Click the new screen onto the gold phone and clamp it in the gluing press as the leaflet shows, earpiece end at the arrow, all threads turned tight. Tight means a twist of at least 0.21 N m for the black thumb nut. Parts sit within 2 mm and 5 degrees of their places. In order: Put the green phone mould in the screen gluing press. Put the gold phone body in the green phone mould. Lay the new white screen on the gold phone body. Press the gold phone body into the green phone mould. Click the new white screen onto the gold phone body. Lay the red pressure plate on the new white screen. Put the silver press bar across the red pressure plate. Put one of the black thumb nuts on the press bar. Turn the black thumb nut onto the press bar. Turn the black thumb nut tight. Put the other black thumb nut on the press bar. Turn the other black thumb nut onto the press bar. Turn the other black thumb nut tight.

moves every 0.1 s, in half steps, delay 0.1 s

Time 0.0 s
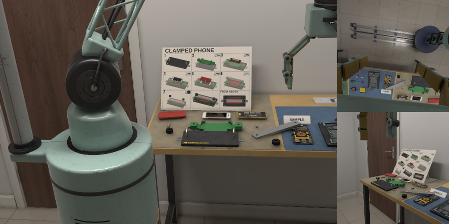C524 R607614530500600500401500513176e526445515

hold
B500504500
B500515500
B500529500
B500542501
B500550501
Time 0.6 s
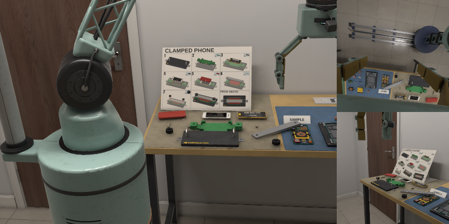C524 R599614531499600500401499513176e520445516

B500555500
B500556500
B500552501
B500544501
B500533500
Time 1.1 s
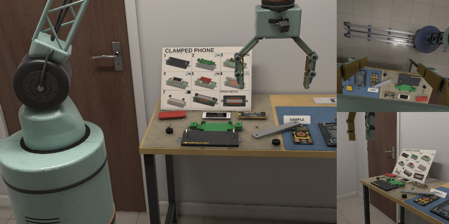C524 R570614535500600500401500513176e491445520

B500519500
hold
hold
hold
hold
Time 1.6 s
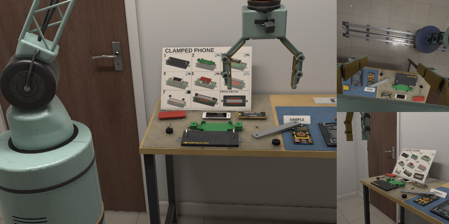C524 R564614536500600500401500513176e482445521

hold
hold
R499506513
R496516530500500500496
R494530552500496500500
R490540571500490500478
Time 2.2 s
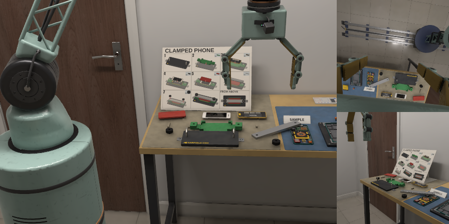C524 R563615539500600500401500513176e483446523

R488550591500474500500
R487556604501456499472
R487558606501442499500
R486556605503434500472
R486558608503430500500
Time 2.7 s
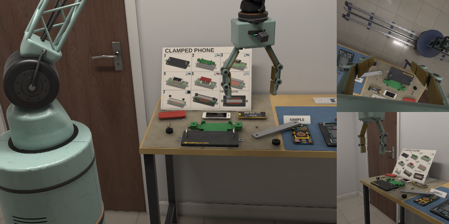C524 R560629563500600498402500482135e490453539

R486558608504430501472
R486558608506430500500
R487558606506430500472
R487558606504430498500
R488560608504432498487
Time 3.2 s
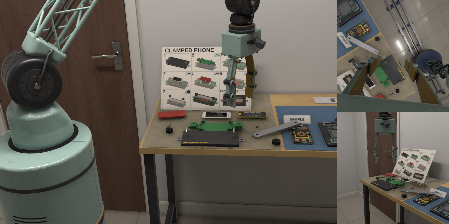C524 R556645592500600498433498426089e497464560

R487562604506440500500
R488566599506450500500
R490574592504466498500
R491576579504482498500
R494574558
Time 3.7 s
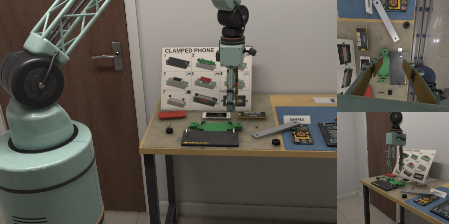C524 R553663619500600498477498403076e501480581

R497564535
R498548517
R502530507
R501514501
hold
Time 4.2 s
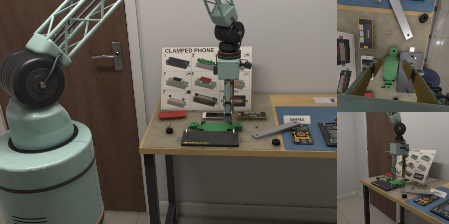C524 R552678628500600499480499402076e505492591

hold
hold
hold
hold
R500510500
R500524500
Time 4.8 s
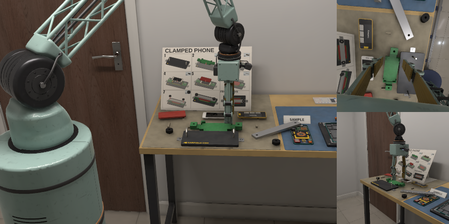C524 R552678628500600500480500402076e505492591

R500536500
R500538500
R501532501
R501524501
R500512500
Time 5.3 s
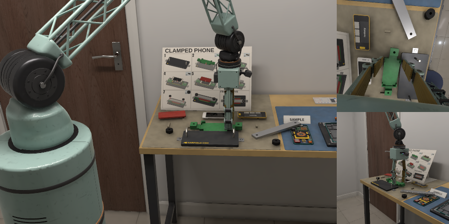C524 R552687628500600500480500402076e508498593

hold
hold
R500500500500500500482
hold
hold
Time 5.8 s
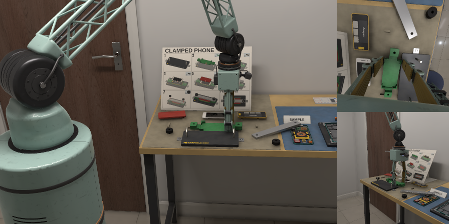C524 R552688628500600500480500402076e509499594

hold
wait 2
R500500500
hold
hold
R500490500
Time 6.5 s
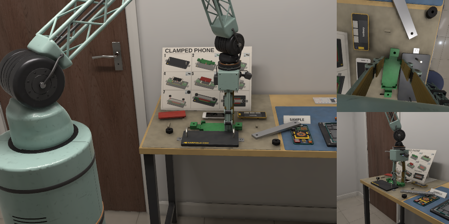C524 R552688628500600500480500402066e509499594

R500480500
R500474500
R500478500
R500488500
hold
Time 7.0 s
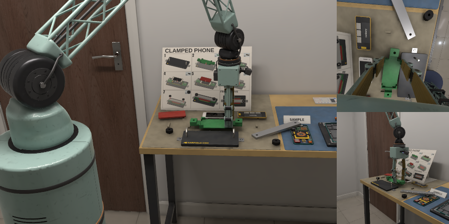C524 R552683628500600500480500402066e507496592

R500500500
hold
R500496500
R500486500
R498472496
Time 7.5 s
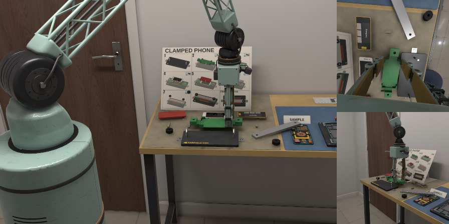C524 R552683628500600500480500402066e507495592

R491460478499500501500
R483456457497498503500
R479468444494494506500
R477486440490492507500
R480502440487492507500
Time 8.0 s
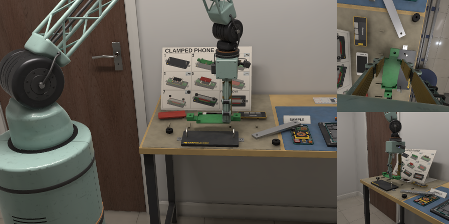C524 R548673619499600498483498402066e504486586

R479504441487492507500
R485508455
R489510473494498503500
R495506487
hold
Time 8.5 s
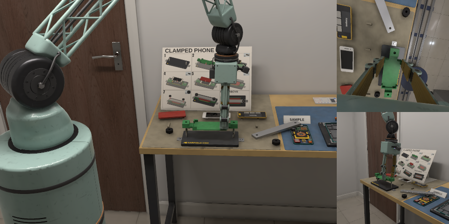C524 R544675607496600492488491401066e505485583

hold
hold
hold
R500504500
R500506500
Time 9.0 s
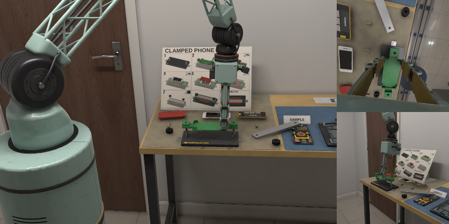C524 R544675607495599491488491401066e505486583

R501508501
R500508500
R500510500
R500510500
R500510500
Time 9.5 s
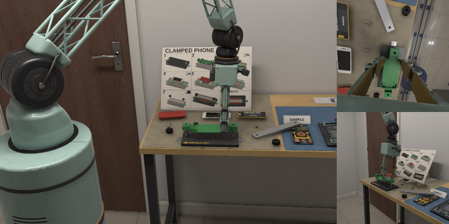C524 R544678607495599491488490401066e506487584

R500510500
R500510500
R500510500
R500510500
R500510500
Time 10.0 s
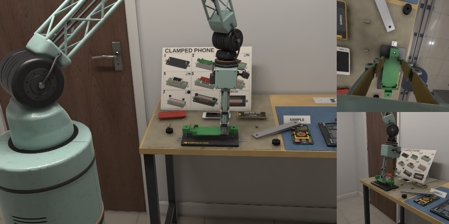C524 R544681607495599491488491401066e508489585

R500510500
R500510500
R500508500
R500508500
R500510500
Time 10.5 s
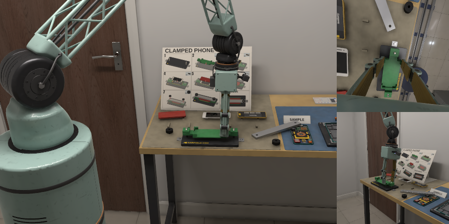C524 R544683607495599491488491401066e509492586

R500510500
R500510500
R500510500
R500512500
R500510500
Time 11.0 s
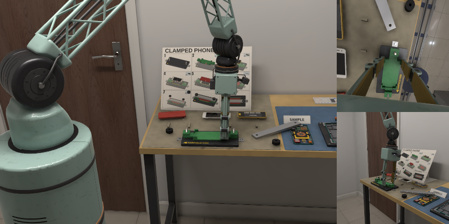C524 R544686607495599491488491401066e510494587

hold
hold
R500502500500500500512
hold
hold
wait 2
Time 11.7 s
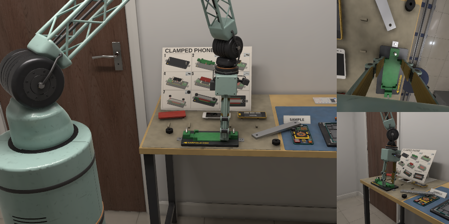C524 R544687607495600491488491401066e511495587

hold
hold
hold
R500496500
R500486500
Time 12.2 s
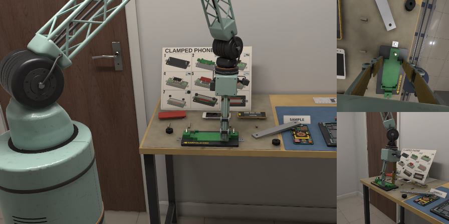C524 R544687607495600491488491401079e511495587

R500472500
R503452506
R513440518
R538454550501500499500
R560482579504500498497
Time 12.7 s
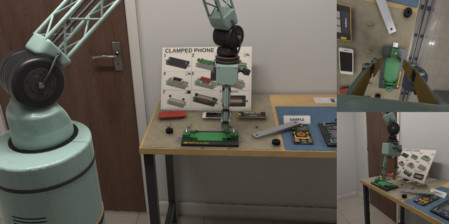C524 R546676610496600492488491401079e507488584

R572500596504500498500
R573502597506500497495
R573502597507502496500
R572504596508502494500
R569506593510500493500
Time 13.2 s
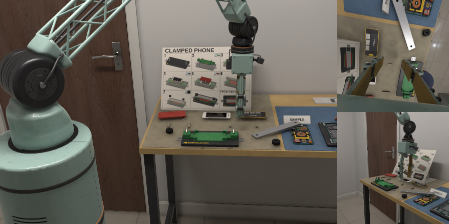C524 R565675635497600495487494401074e509498592

R563508588508500494500
R553516572507500496500
R542522557507500496500
R528526535
R513524515
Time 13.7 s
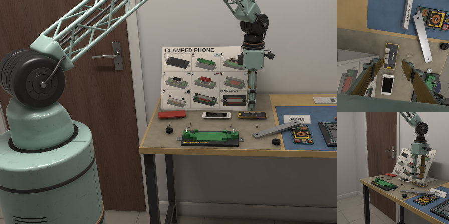C524 R579678654498600498487498401074e514512600

R504516504
R501506501
hold
hold
R500510500
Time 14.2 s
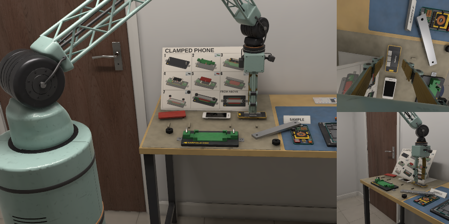C524 R580681655500600500487500401074e515515601

R500520500
R500530500
R500530500
R500526500
R500518500
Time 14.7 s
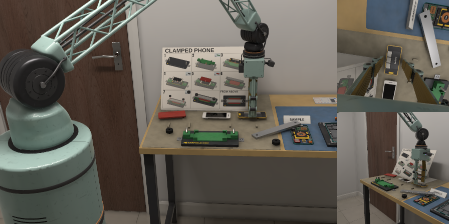C524 R580687655500600500487499401074e516519602

R500510500
hold
hold
R500500500500500500474
R500500500
hold
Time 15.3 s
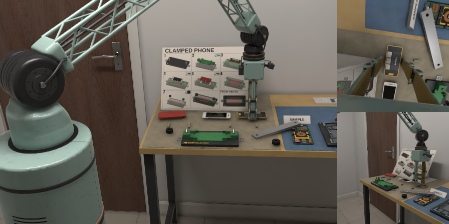C524 R580689655500600500487500401074e517520602

hold
hold
hold
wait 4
R500486500
R499470499
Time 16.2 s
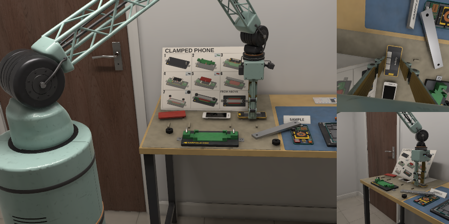C524 R580689655500600500487500401057e517520602

R488448489
R475436477
R452438454
R431456437
R419478426
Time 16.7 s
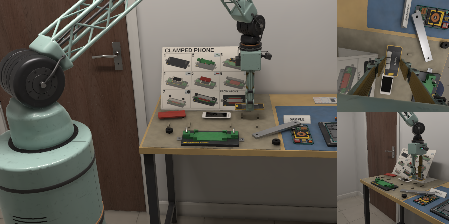C524 R575676650501600501487501401057e511506597

R415490421
R413496420
R413498420
R415496421
R415500421
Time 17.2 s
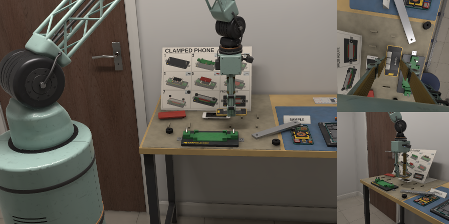C524 R552673629502600502487502401057e503487589

R419508426
R428520434
R444536449
R464544466
R483540483
